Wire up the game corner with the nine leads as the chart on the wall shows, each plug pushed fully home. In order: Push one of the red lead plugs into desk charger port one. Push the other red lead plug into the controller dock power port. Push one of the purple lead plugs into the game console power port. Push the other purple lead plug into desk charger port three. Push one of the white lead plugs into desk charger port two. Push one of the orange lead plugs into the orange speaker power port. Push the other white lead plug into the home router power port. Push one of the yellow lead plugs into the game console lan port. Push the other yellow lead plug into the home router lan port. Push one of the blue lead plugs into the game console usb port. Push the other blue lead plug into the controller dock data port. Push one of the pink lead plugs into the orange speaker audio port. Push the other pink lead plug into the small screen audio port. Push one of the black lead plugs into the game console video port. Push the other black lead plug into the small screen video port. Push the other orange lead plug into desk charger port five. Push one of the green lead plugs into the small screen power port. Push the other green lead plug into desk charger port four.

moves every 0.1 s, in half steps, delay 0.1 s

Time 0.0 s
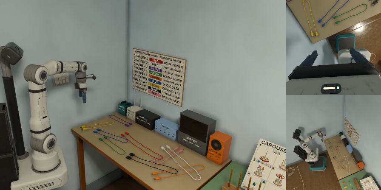C521 R399660641500600499542499409110e363590555

hold
B500500497
B500500490
B500500478
B500500464
R502500500 B500500450
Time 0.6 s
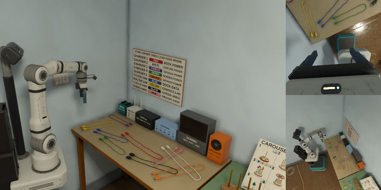C521 R402659639500600499540499408110e363590555

R502500498 B499500436
B499500424
B499500413
R502500500 B500499402
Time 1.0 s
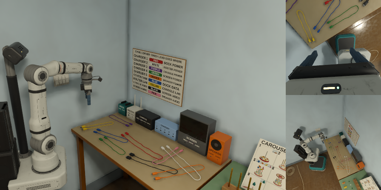C521 R414659631500600499527499404110e364590552

B499500393
B499500386
R500500498500502500500 B500498381
B499500380
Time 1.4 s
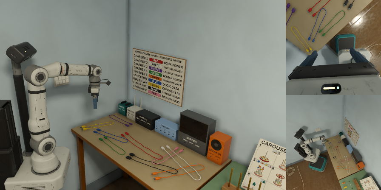C521 R432659614500600500505500400110e366590549

B498501378
B501496388
B500498391
R498500504 B497500395
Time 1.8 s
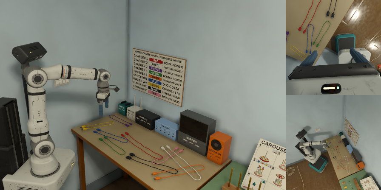C521 R447660591499600500479500402110e366590546

B501495409
B500495414
R500500502 B497498420
B499494433
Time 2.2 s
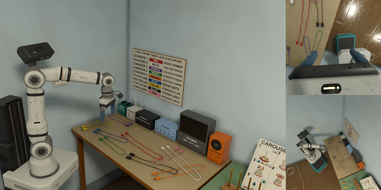C521 R453659575500600499461499408110e366590543

R503500492 B500494444
R502502500500498500500 B499495455
R497500510 B499494470
B500494484
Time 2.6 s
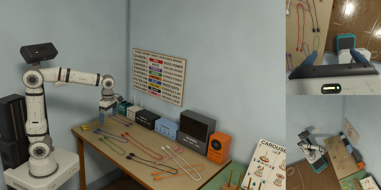C521 R456660564500600499454499411110e365590541

R500500502 B502494496
B507494511
B511494527
B515494546
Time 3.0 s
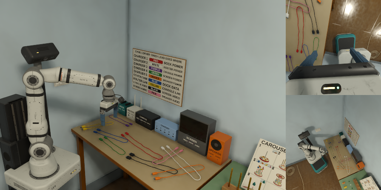C521 R459660562500600499453499412110e368590539

R498500504 B519495566
B522497583
B527498600
R500500502 B530500615
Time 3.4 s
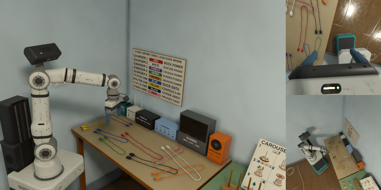C521 R464660569500600499462499407110e377590537

R502500502500498500500 B534501625
R502500502 B535502632
B537504637
B538506640
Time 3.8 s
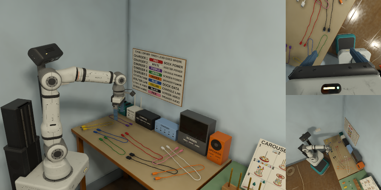C521 R469660588500600499484499401110e391590537

B539509639
B539510636
B538511631
B538513620
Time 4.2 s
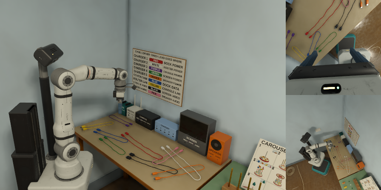C521 R466659610500600500513500401110e406590540

B538515605
B530509585
B526511571
R498498498 B523516548
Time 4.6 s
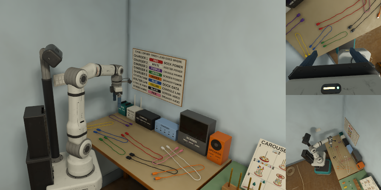C521 R458659631501600500539500408110e419590548

R507508511 B518514539
B514513531
R498496496 B511516520
R503504508498502500500 B506515512
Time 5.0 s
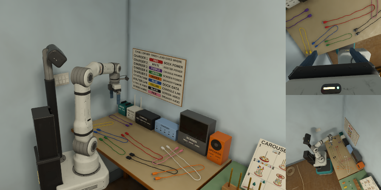C521 R456660641500600499549499413110e425590553

R501498494500502500500 B501515505
hold
hold
hold
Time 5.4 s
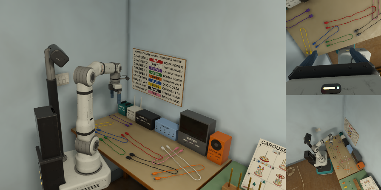C521 R457660642500600499549499413110e426590554

hold
hold
R529516491502498498460 B500500500
R560532483503494494460
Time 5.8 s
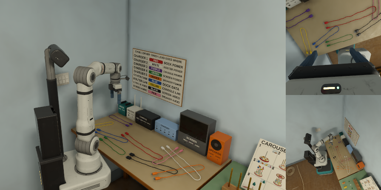C521 R459661641501600500549500413110e427590554

R587546480505492493460
R589548476507492491460
R592550472507492491460
R597552475505492491460
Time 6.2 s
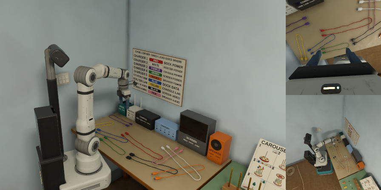C521 R478671636506600504554501416074e428590555

R591550476505492491460
R585546478505492491461
R567536481503494492500
R544524489501496494500
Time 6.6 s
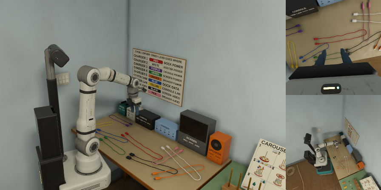C521 R495680632510599508559500419038e432591559

R523510495
R510504497500498498500
hold
hold
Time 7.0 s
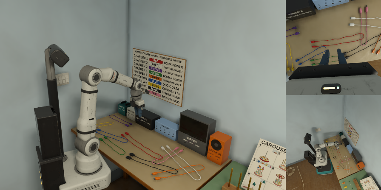C521 R498682631512599509560500420026e433591559

hold
R492502515502480496500
R484504530507460495503
R479506542509446493500
R477506546509440493500
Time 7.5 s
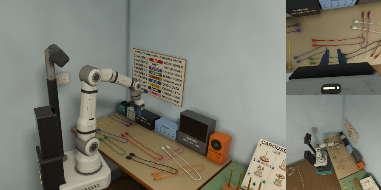C521 R496683635512598514574500433026e433591559

R474506547511436493500
R472506547513436495500
R472506547513436495500
R472506549512434497500
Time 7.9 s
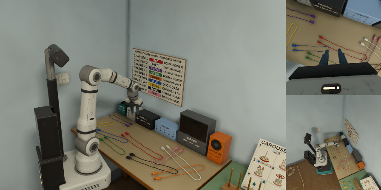C521 R490684645507596526596500473029e434591561

R470504547512434499500
R471506545512436501500
R471508545514436502500
R471516545514436504500
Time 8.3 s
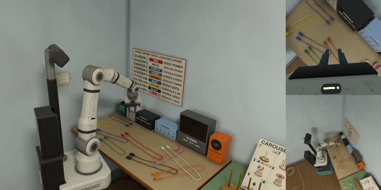C521 R484686655492594534598500520029e438592567

R471532543512438503500
R474548537509444505500
R483554524506464503500
R493550509504484502500
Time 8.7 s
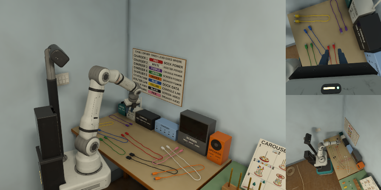C521 R478693663475590534581500559029e445596577

R496530500502496500500
R500512498
R500502500
hold
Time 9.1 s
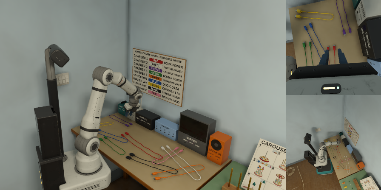C521 R477699664473590534579500562029e446596579

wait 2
R500500500
R500508500e500508500
R500520500e500520500
R500534500e500534500
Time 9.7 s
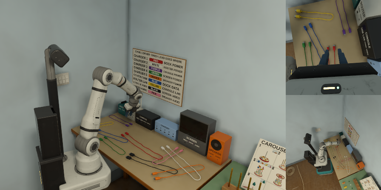C521 R477700664473590534579500562029e446598579

R500546500e502542502
R500554498e504546504
R500550500e504544502
R500544500e502542500
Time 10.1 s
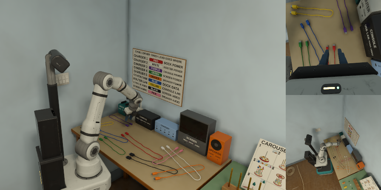C521 R477711664473590534579500562029e447608580

R500540500e500542500
R500540498e500542498
R500538500e498542498
R498540500e498542500
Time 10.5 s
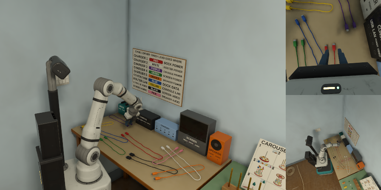C521 R477719664473590534579500562029e447616580

R498542500e500542500
R500540500e500542500
R500538500e500542498
R500530500e496540496
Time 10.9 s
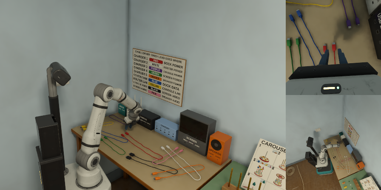C521 R477728664473590534579500562029e447625580

R500516500e496526496
hold
hold
hold
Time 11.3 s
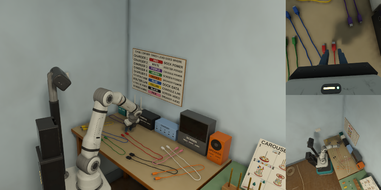C521 R477731664473590534579500562029e446629579

hold
hold
R500504500
R498506504
R497510506
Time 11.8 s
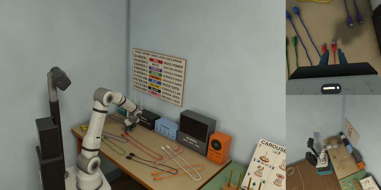C521 R477732664473590534579500562029e447629579

R497510506
R497510506
R495508506500502500500
R495510506
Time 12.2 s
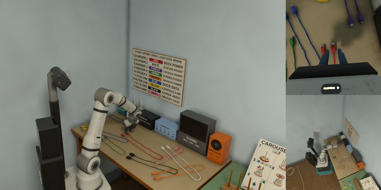C521 R477734665473590534579500561029e447629581

R497510506
R497510506
R495508506
R496508504
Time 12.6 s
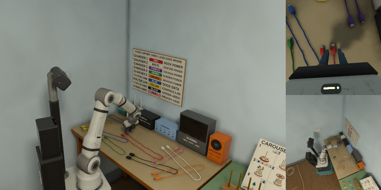C521 R476736667474590535579500561029e448630582

R500510500
R500510500
R500510500
R500508500
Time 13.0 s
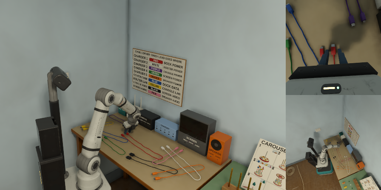C521 R475738667474590535579500561029e448630583

R500508498
R500508500
R500508500
R500506500
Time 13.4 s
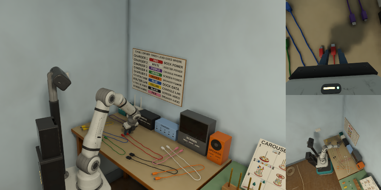C521 R476740667474590535579500561029e449631584

R500506500
R500508500
R500500500 B500500500
hold
hold
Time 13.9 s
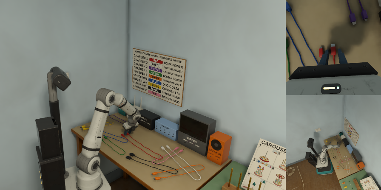C521 R476740667473590535579500561029e449631584

hold
hold
hold
R500500500500500500479
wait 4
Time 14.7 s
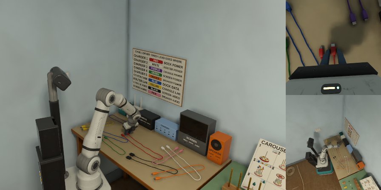C521 R476740667474590535579500561017e449631584

hold
hold
hold
R506470501500506500500
R516438502500516500500
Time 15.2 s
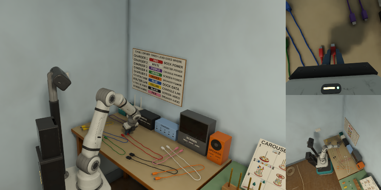C521 R476740667474590535579500561016e448630583

R528412503500528500500
R540410505500540500500
R550428504500552500500
R558452501500560500500
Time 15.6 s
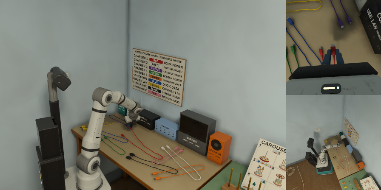C521 R483722668483590540592500540016e443627575

R562476501500564500500
R563492499500564500500
R563504499500564500500
R563512497500564500500
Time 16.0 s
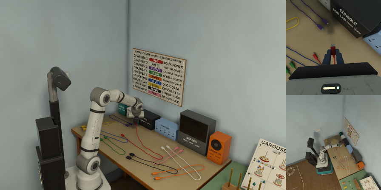C521 R496718668502590543600500495016e443627574

R563518497500566500500
R565522497500566500500
R568528500500564500500
R570536500500560500500
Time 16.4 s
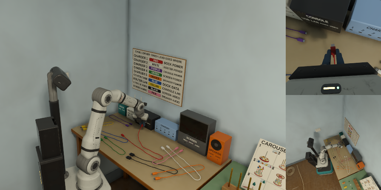C521 R509722667521590538586501450016e447629578

R566544508500542498500
R555548514500522498500
R542538519500508500500
R532522520
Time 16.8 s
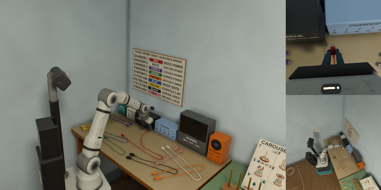C521 R522731669531590531570500429016e454634587

R518510514
R509504507
hold
hold
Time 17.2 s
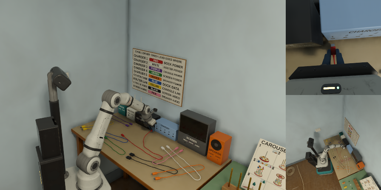C521 R526733672531590531570500429016e457635589

R500500500
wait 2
R502498500
R506496503500502500500
R507496505
R507498507
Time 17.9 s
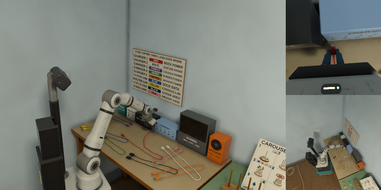C521 R527733672531590530570500428016e457636590

R507500507
R507500507
R507498507
R507498507
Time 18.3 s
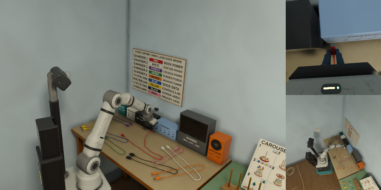C521 R528733674531590530570500428016e458637591

R507500507
R507500507
R507500507
R509498509
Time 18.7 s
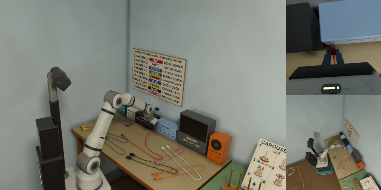C521 R530733675531590530570500428016e460638592

R509498509
R513498512
R513498512
R517498514
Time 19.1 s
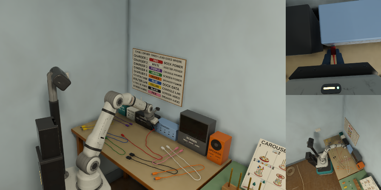C521 R530733676530591529570500428016e460639593

R511498511
hold
hold
R507498507
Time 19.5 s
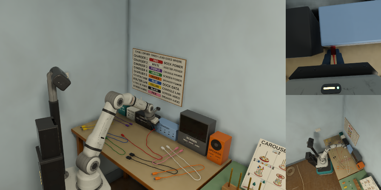C521 R531733676530591529570500428016e461639594

R506498505
R502498500
R498498498
hold
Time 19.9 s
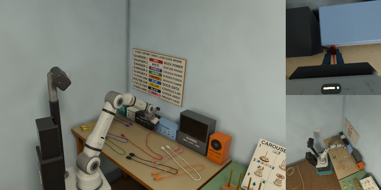C521 R531733676531590530570500428016e460638593

hold
R498498498500500500510
R498498498500500500509
hold
hold
